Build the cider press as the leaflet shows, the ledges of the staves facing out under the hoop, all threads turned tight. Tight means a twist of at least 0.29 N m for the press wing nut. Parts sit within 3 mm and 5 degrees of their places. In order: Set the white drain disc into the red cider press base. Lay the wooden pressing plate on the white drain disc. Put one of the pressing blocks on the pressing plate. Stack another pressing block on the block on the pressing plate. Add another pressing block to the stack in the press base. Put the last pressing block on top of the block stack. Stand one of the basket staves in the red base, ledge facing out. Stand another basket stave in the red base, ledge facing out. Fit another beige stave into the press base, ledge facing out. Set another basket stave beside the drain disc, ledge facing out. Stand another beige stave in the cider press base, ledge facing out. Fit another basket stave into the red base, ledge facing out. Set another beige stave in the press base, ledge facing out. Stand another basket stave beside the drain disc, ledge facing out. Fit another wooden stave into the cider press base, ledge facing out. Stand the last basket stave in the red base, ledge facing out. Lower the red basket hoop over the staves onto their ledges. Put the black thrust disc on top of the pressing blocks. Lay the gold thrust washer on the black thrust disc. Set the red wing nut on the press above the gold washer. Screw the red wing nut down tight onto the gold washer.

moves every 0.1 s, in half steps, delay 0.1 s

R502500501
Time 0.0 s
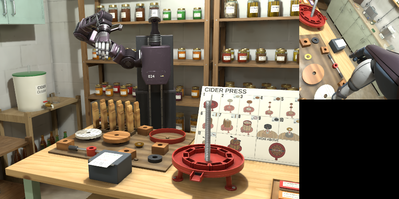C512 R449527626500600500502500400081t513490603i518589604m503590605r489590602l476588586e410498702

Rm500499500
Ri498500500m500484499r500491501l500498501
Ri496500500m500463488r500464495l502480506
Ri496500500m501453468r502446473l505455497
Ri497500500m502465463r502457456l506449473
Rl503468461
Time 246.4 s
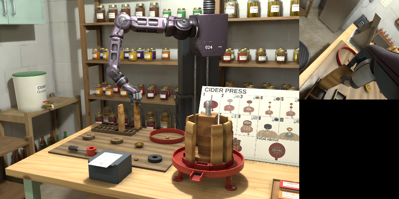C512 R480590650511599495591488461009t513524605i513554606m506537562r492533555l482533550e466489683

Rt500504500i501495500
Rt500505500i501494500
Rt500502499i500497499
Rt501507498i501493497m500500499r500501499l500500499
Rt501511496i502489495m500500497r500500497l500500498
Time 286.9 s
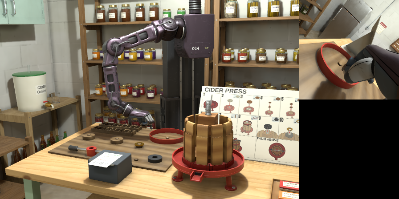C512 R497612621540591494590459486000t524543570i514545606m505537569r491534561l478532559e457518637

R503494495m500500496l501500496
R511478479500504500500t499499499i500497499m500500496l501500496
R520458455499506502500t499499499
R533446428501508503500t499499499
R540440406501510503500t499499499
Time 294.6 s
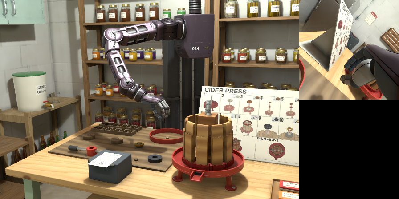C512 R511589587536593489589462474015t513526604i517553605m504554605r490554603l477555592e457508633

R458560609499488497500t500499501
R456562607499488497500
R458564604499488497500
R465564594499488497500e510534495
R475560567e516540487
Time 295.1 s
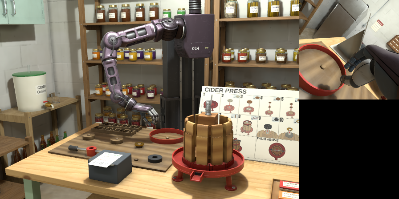C512 R500605614540591492590459483016t512525605i517553605m504554605r490554603l477555592e454512639

R487548539500496500500
R495528518
hold
hold
hold
hold
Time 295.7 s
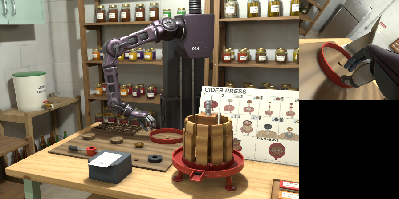C512 R497613621541591493590459486016t512525605i517553605m504554605r490554603l477555592e457518637

hold
R502500497
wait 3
R503496499t500506500i500496500m500495500r500494500l500494500
R503494499
R502494501t500506500i500495500m500494500r500494499l500494500
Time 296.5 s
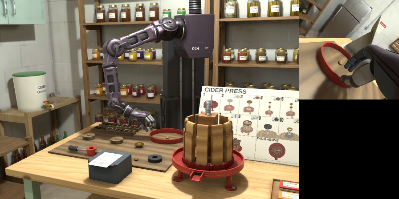C512 R497613620541591493590459486015t513526605i517553605m504553606r490552603l477554592e457518637

Rt500506500i500495500m500494500r500494499l500494500
Rt500506500i500495500m500494500r500494500l500494500
Rt500506500i500495500m500495500
Rt500502499m500499499
Rt502502499i501500500m500501500
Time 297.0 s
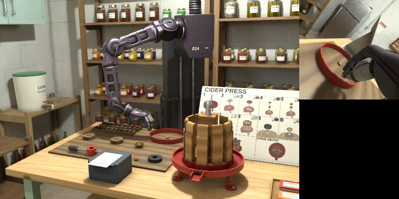C512 R497612620541591493590459486000t513535605i517545606m504544606r490543602l476544592e457518637

Rt519507497i502524503m499512504r499505502l500501500
Rt535520487i504552495m499543505r497526505l495510501
Rt537532475i504565480m499564494r495556497l489530499
Rt521539466i503551473m501567478r497564484l488545489
Rt498536468i501530477m501544477r499551476l494546480
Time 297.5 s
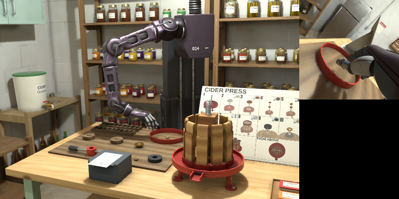C512 R497612620541591493590459486023t546552594i521591604m502584611r486569608l471555594e457518637

Rt492522480i500512488r501525482l499527484
Rt494508492i499501499m500504495l501510493
Rt499495504i495482514m500481512r500495504l501500499
Rt497482510i492456523m500440515r502459516l502485509
Rt488470510i493435517m501417486r505424499l510450507
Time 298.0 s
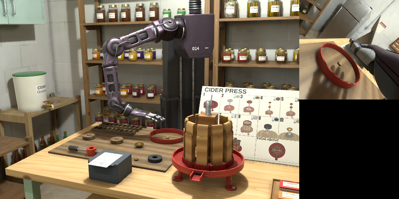C512 R497612620541591493590459486022t548586563i521616586m503625589r486618585l465599576e457518637

Rt477463502i498444505m502434462r506427466l515438482
Rt477468497m502470461r503458459l512454465
Rt484481496i501487497m501494481l508483468
Rt491490496i500497499m500499494
Rt496497498i500498499r500500495l501500496
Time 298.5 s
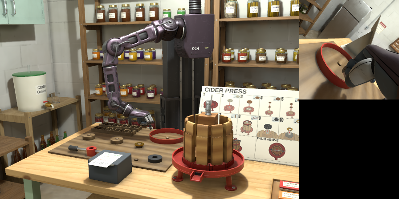C512 R497612620541591493590459486000t523541571i514543605m505537564r491534561l481533555e457518637

R507488490t498498499i500501500
R514470471502502501500t498498499i500498499r500500497l500500499
R526452443501506503500i500497499
R536442419501508503500
R543438401501510503500
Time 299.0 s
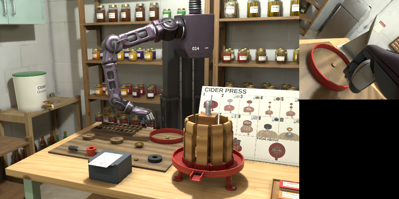C512 R499607615540592493590460484000t518537568i514540604m505536563r491534556l481532550e455514638

R544438395501512503500
R546438394501512503500
R544438395501512503500
R544436395501512503500
R544438395499512502500e523484458
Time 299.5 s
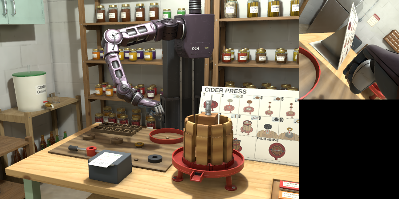C512 R509592589536593490589462475000t517537568i515539604m505536563r491534556l481532550e456509634

R547436395499512502500
R544438395501512503500
R544438395501512503500
R544438395501512503500
R546438396501510503500
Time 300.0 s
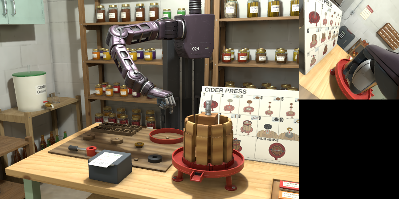C512 R519578565534593488587464467000t517537568i515539604m505536563r491534556l481532550e464505622

R547440395501512503500
R548452393501512503500
R547470392501512503500
R542492403499510502500
R531516430499510502500
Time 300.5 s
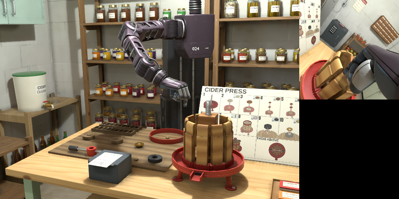C512 R531564536530594486584467458000t517537568i515539604m505536563r491534556l481532550e482501606

R518524462
R506516487
hold
hold
hold
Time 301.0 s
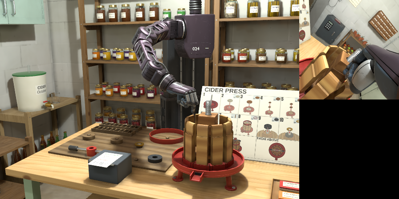C512 R535567525529594485583467454000t517537568i515539604m505536563r491534556l481532550e494507600

hold
hold
hold
R501498506
hold
R501498506
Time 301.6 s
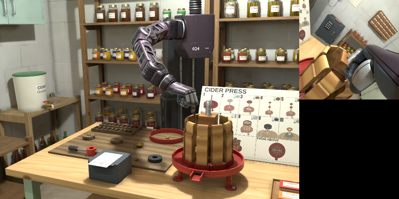C512 R535567525529594484583467454000t517537568i515539604m505536563r491534556l481532550e494507600

hold
hold
R501510503
R501522503
R502530504
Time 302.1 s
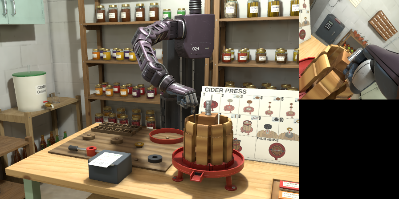C512 R535568526529594484583467454000t517537568i515539604m505536563r491534556l481532550e494507601

R502526504
R501516503
R499506504
hold
hold
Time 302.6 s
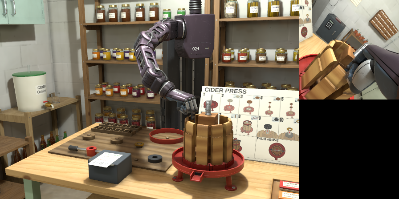C512 R535574526529594484583467454000t517537568i515539604m505536563r491534556l481532550e496512600

hold
R501498503
hold
R501496503
hold
hold
R501498503
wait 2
R504480501
R507460500
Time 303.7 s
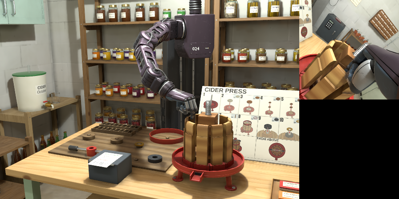C512 R535573526529594484583467454000t517537568i515539604m505536563r491534556l481532550e495511600

R506436499
R503422502
R502422504
R502436504
R501462503
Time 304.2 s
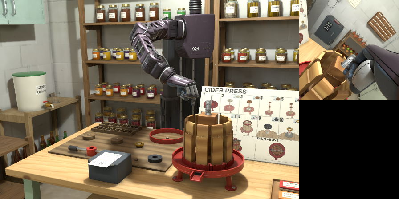C512 R535561525529594484582467454000t517537568i515539604m505536563r491534556l481532550e491501601

hold
hold
hold
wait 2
R503498502
hold
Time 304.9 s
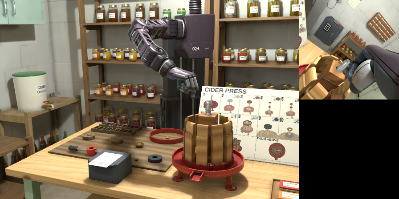C512 R535554525529594484583467454000t517537568i515539604m505536563r491534556l481532550e490498601

hold
R502498504
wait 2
Rt500501501i500503501
Rt500499515i499515504m500501510r500499504l500500501
Rt498484532i500528505m499508527r500501521l501498512
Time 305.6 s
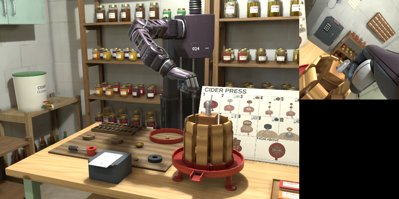C512 R536554525529594484583467454000t517537569i515540604m505536563r491534556l481532550e490498601

Rt496464534i501542500m498532539r498523542l499509532
Rt496456520i503532498m499550531r497546541l496536539
Ri503523496m500544515r497554523l494554523
Rt499484499m500522502r500531505l496545504
Rt500493498m500509499r501514498l500519496
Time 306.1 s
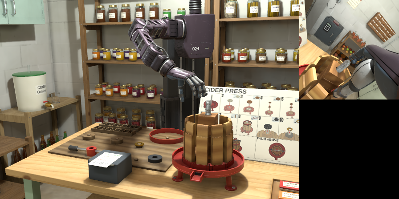C512 R536554525529594484583467454079t513494604i517586605m504585606r488580604l477573592e490498601

Rt500497499r501507499l500508496
hold
hold
R491512528t500515501i500489500m500489500r500488500l501491504
R482528557t500517501i500488500m500488500l501491504
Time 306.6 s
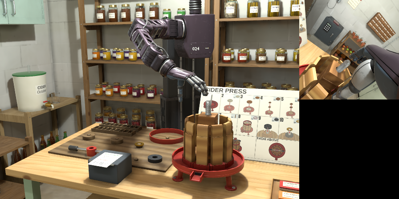C512 R536554525529594484583467454081t513490603i517588605m503589605r489590602l476587586e490498601

R470542590498500499500t500515501i501488500m500488500r500489500l501492504
R463550607t500513500i501488500m500488500r500489500l500490502
R461558618498500496500t500514500i500487500m500488500r500489500l500484501
R461560618t500514500i500488500m500488500r500489500
R460562620t500511500i500488500m500488500r500488500l500489500
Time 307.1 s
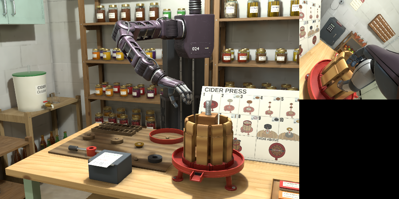C512 R527567549530594483582465454040t513515605i518565605m503569605r490569603l477566592e471500614

R461560618499498497500t500508500i500490500m500488500r500488500
R461560618t500502500i500495500m500495500r500494499l500495500
R458560619499500497500t500502500i500497500m500495500r500494499l500496500
R460560617499500497500t500502499m500499499
R461562618499498497500t500507498i500496499m500498499r500497500
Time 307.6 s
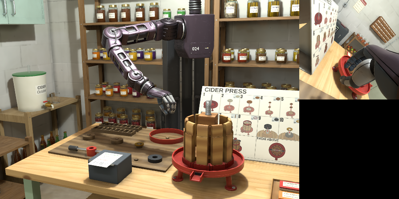C512 R517582578532593482581463454019t513524605i518555605m503556605r490556602l477557592e456506634

R462562616499498497500t500501500i500498500m500499500
R461564618t500504499i500497499m500498500
R461562615498500499500t500497501i500501500
R461562615497500498500m500499500
R462564614
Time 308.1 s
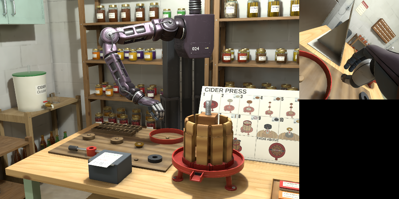C512 R507597607534592481580461455014t513527604i518552605m503554605r490554602l477556592e451507644

R463564607e509536494
R473562582501498498500
R483554551
R495536526500500500500
hold
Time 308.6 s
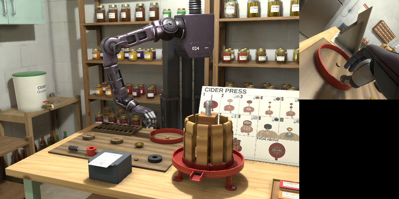C512 R499612628536591480580459456016t513525604i518553605m503554605r490554602l477556592e454516643

hold
hold
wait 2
R502500497
hold
hold
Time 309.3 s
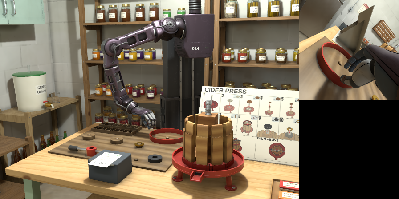C512 R499613628536591480580459456016t513525604i518553605m503554605r490554602l477556592e454517643

hold
R503516499
R503530499
R503538499
R502534501
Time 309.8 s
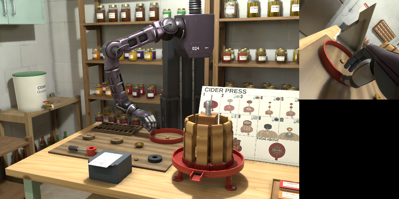C512 R499617628536591480580459456016t513525604i518553605m503554605r490554602l477556592e455520642

R503522499
hold
hold
Rt500504500i500497500m500496500r500496500l500495500
hold
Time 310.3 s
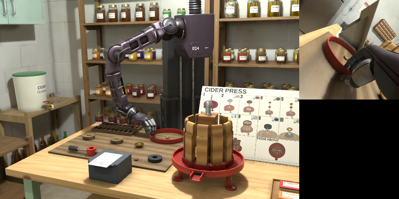C512 R499620628536591480580459456015t513526604i518553605m503554605r490554602l477555592e457525641

Ri500496500m500496500r500496500l500495500
Rt500504500i500496500m500496500r500495500l500495500
Ri500496500m500496500r500501500l500495500
Rt500503500i500496500m500496500r500501500l500495500
Rt500499500i500496500m500495500l500496500
